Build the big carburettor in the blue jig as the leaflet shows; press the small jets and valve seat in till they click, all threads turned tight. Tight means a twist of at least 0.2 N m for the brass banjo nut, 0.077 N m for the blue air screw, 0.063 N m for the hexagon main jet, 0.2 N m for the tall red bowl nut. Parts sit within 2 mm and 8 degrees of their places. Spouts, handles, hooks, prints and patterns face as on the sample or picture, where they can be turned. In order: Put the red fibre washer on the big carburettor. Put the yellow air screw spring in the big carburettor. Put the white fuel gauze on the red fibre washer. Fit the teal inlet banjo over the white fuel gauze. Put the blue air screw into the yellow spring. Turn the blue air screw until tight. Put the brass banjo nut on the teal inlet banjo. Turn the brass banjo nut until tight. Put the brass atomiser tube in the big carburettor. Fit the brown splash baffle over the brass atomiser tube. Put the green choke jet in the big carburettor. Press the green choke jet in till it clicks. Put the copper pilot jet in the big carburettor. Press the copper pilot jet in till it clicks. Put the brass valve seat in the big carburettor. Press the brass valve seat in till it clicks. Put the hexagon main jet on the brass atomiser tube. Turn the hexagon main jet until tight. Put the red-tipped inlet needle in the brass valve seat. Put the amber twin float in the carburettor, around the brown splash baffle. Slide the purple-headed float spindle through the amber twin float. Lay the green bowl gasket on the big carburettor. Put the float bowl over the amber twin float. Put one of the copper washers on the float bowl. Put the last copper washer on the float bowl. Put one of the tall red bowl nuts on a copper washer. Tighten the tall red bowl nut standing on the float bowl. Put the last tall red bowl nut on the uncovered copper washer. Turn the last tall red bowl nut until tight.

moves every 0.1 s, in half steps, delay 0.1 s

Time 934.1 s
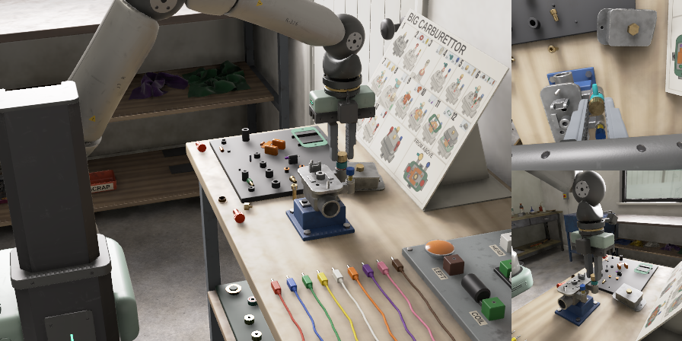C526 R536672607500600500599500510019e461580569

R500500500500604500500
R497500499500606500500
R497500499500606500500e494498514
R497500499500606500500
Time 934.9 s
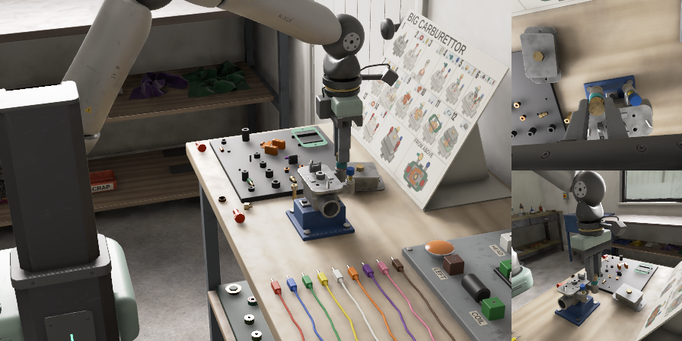C526 R536672607500600500508500400019e457578578

R498498501501606502500e496500514
R498498501501606502500
R498498501500606500500
R498498501500606500500
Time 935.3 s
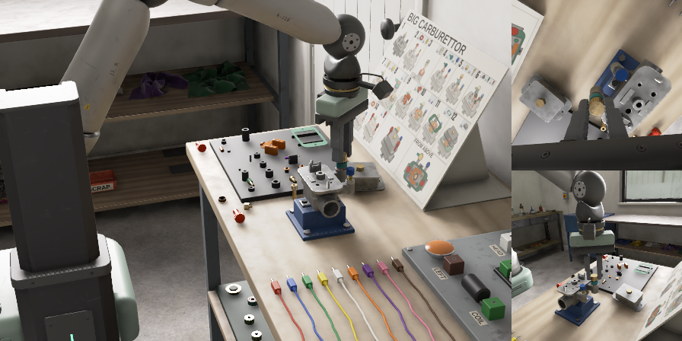C526 R536672607500600500433500426019e456578582

R498498501500604500500
R498498501500604500500e496500514
R498498501500606500500
R498498501500606500500
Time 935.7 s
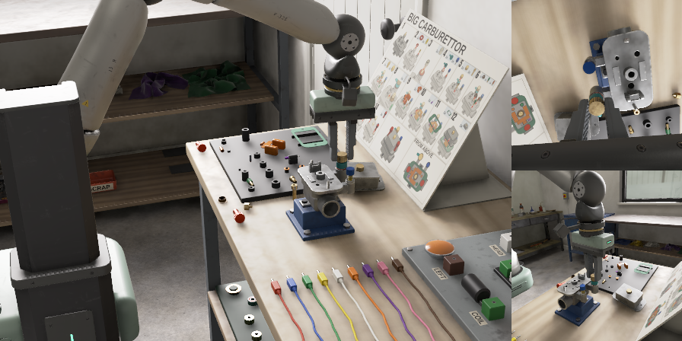C526 R536672607500600500400500496019e455578586

R498498501500604500500
R498498501500596500500
R498498501500562500500
hold
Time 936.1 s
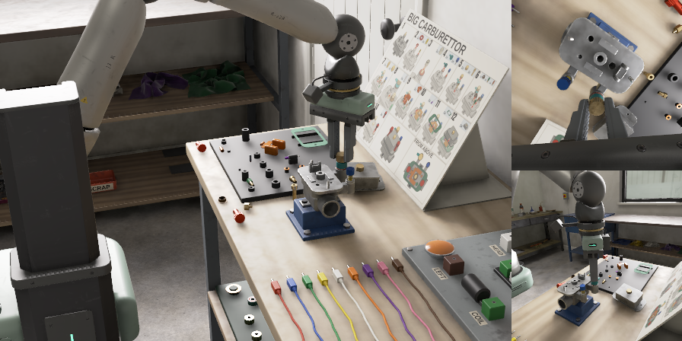C526 R536672607500600500423500564019e454579590

hold
hold
R498498501500494500510
R498498501500482500508
R500498500500446500500
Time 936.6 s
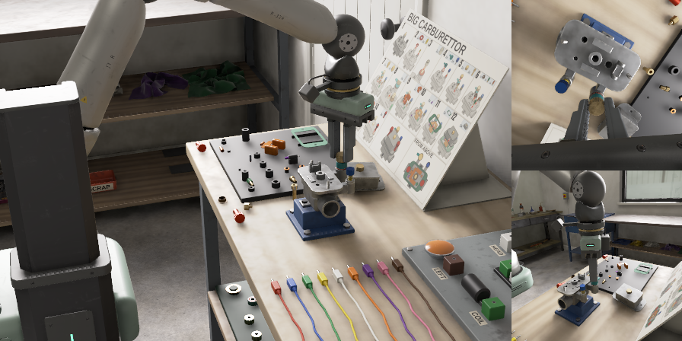C526 R536672607500600500425500566025e453579591

R502500499500410500500e507498476
R500500500500392500500
R499500498500390500500
R500500500500390500500
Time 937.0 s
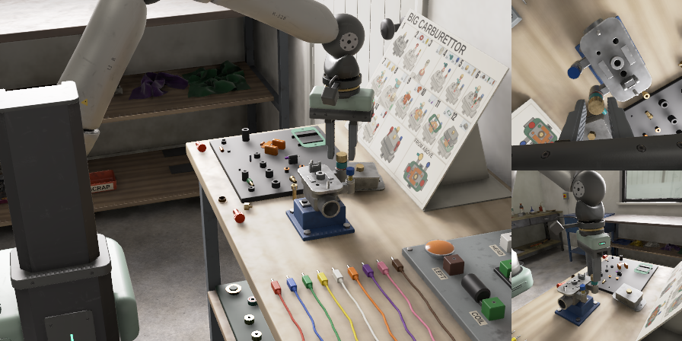C526 R536672607500600500401500514027e454578587

R500500500500390500500
R500500500500390500500
R500500500500390500500e510500476
R500500500500390500500
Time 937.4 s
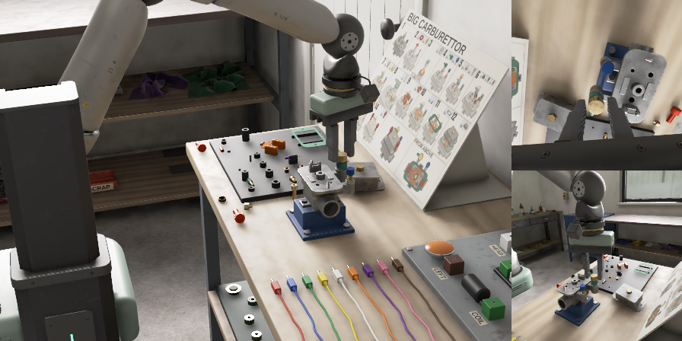C526 R535672607500600500423500436027e455578583

R499500498500390500500
R500502500500390500500
R500502500500390500500
R500502500498390501500e510502476
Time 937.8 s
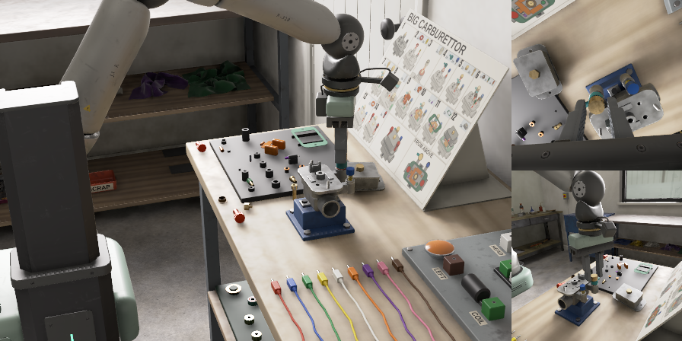C526 R535672607500600500497500400027e457578579

R500500500500390500500
R502500499500390500500
R500500500500390500500
R500500500500390500500
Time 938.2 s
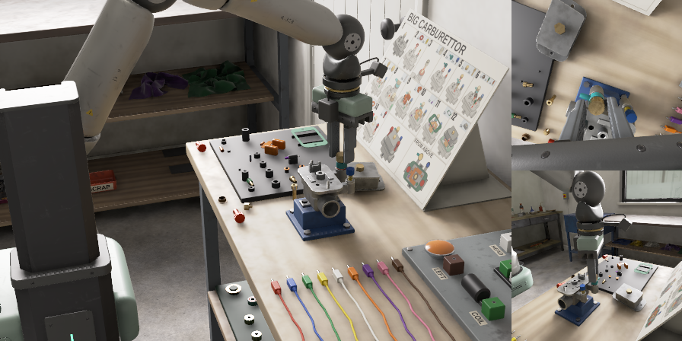C526 R536672607500600500572500431027e459578574

R500500500500390500500
R500500500500390500500e509506475
R500500500500392500500
R500500500500392500500
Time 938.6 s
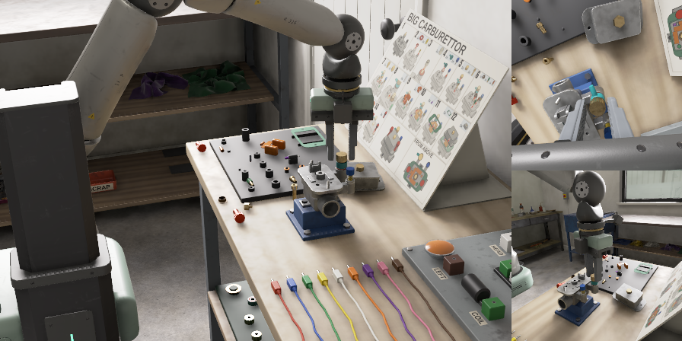C526 R535672607500600500600500507027e460579570

R499500503500390500500
R500500500500390500500e511508469
R499500498502390499500
R502500499502390499500
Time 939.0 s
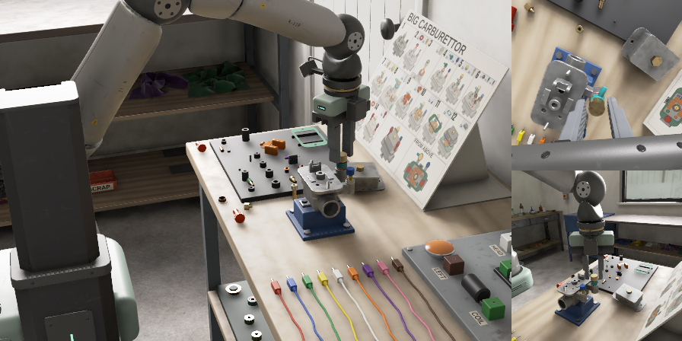C526 R535672607500600500562500578027e463581564

R500500500500390500500
R500502500500390500500
R500500500500398500500e515514469
R500500500500436500500
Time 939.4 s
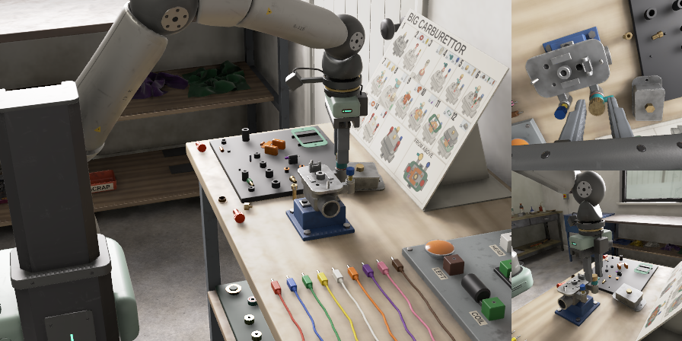C526 R536672607500600500483500599027e465583558

hold
hold
R500500500500500500500
hold
R500500500500500500491
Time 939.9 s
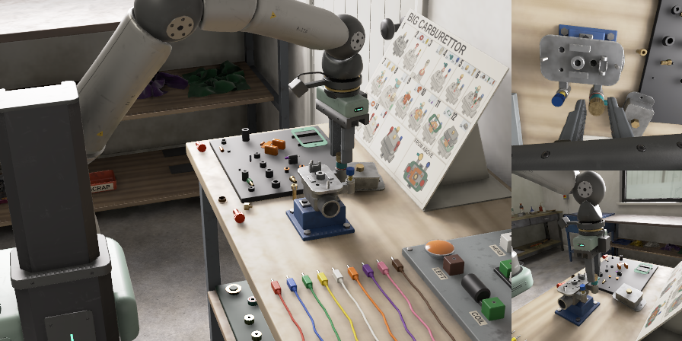C526 R536672607500600500456500590027e467584556

R500500500500502500500
R500500500500512500491
R500500500500550500500
R500500500500590500500
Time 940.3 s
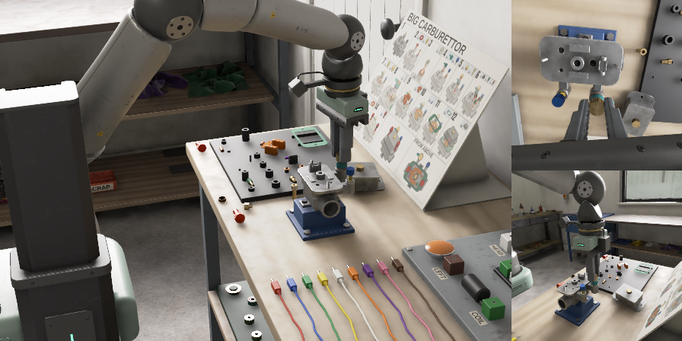C526 R536672607500600500459500591019e466584556

R500500500500606500500
R500500500500608500500
R500500500500610500500
R500500500500610500500e491494521
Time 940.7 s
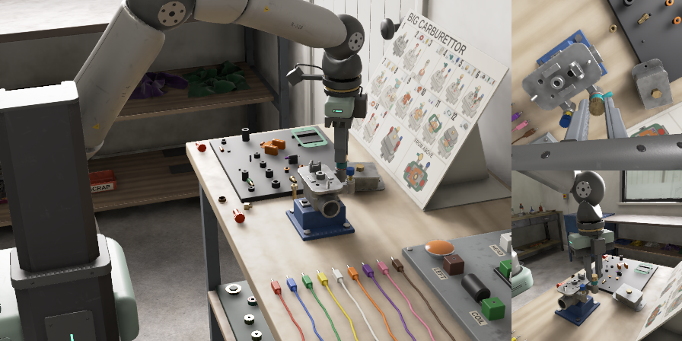C526 R536672607500600501532499595019e463581562

R500500500500610500500
R500500500500610500500
R499500498500610500500
R499500498500610500500
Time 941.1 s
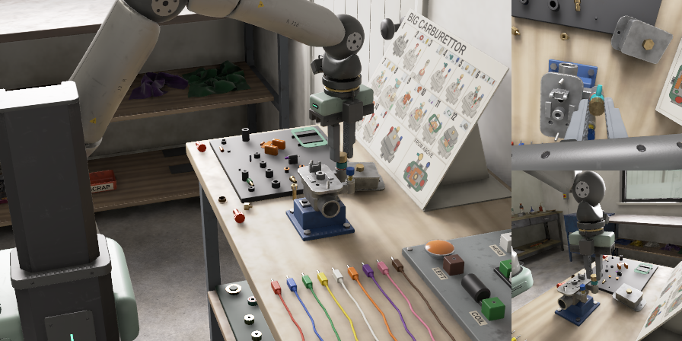C526 R536672607500600500592499540018e461580567

R499500498500610500500
R499500498500610500500e495496516
R499500498501608502500
R497500499501608502500
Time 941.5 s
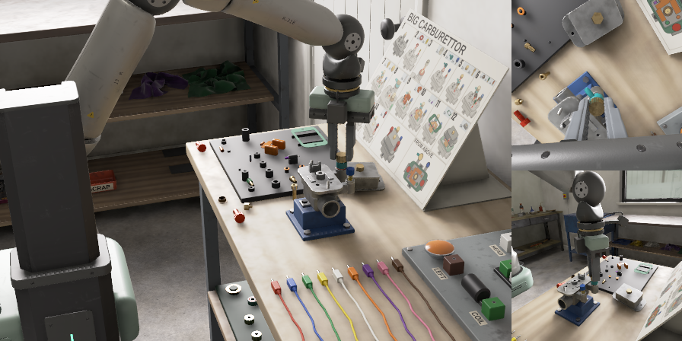C526 R536672607501600500591499458018e459579572

R497500499499610503500
R497500499499610503500
R497500499501610502500
R497500499500610500500e494500514
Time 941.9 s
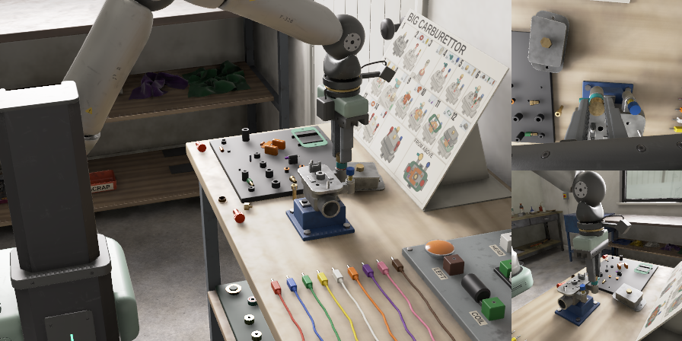C526 R536672607500600500531500405019e458578577

R497500499501608502500
R497500499501608502500
R497500499500610500500
R498500501500610500500
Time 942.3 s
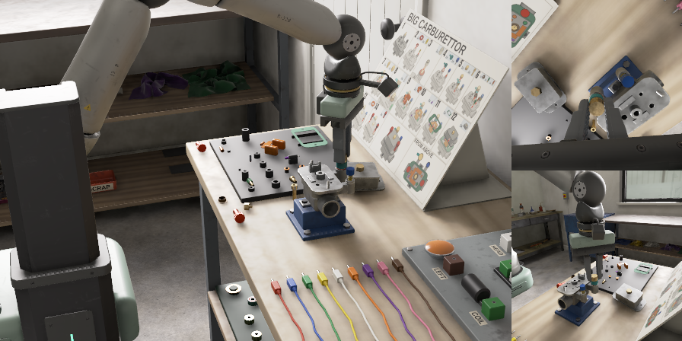C526 R536672607500600500450500413019e456578581

R498500501500610500500
R498500501501610502500e496500514
R498500501501608502500
R498498501500610500500
